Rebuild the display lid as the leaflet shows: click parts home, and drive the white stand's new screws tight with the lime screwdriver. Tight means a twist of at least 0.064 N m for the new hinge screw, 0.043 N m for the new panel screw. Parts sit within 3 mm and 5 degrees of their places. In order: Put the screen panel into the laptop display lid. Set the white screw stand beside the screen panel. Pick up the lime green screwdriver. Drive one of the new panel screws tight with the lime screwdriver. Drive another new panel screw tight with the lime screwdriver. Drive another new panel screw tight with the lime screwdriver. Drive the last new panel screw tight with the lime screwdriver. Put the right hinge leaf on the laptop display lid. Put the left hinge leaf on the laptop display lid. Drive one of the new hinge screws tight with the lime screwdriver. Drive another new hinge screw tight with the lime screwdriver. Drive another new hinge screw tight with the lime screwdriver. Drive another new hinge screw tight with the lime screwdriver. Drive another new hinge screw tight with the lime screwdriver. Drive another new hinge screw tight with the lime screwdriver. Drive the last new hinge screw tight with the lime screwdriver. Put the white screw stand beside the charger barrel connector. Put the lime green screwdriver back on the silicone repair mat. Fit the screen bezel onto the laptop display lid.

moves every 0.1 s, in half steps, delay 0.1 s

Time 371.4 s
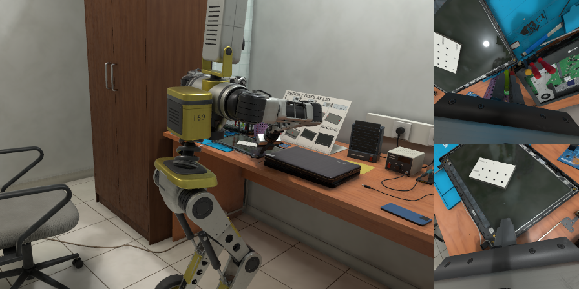C517 R559640683480577561595501530000e589570586 L540618758515599505524491597010e473558714

L497506503517620506500
L499506502518620509500
L499506502518620509500
L499506504519620507500
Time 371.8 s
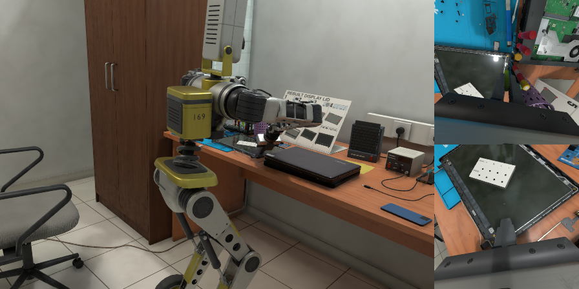C517 R559640683480577561595501530000e589571586 L540618758515599504590485541010e474558714

L497506503519620507500
L499506504519620507500
L499506502518622509500
L499506502517612506500
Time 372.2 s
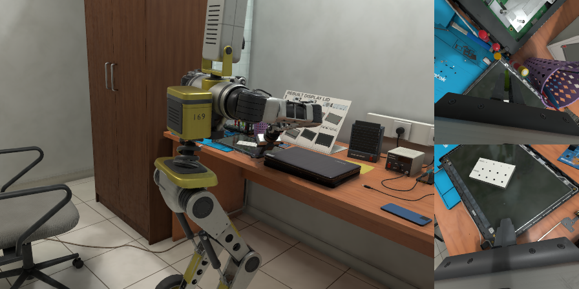C517 R559640683480577561595501530000e589571586 L540618758515599505583490445010e474558714

L499506502511570504500
L499506502505526504500
L499506502501506503500
hold
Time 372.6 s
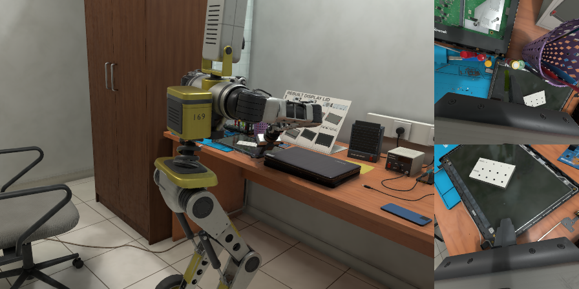C517 R559640683480577561595501530000e589571586 L540618758514599505569493428010e474559714

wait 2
L497500501
L497496501500492500500
L499492502492450497500e497490501
L502490501487406495500e501490503
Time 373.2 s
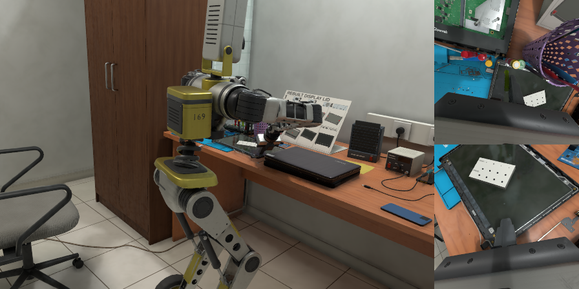C517 R559640683480577561595501530000e590571586 L540617758515599505574492433010e473558714

L500492500482386496500e502494501
L500494500482382496500e501498498
L500494500483380494500
L501494498483380494500
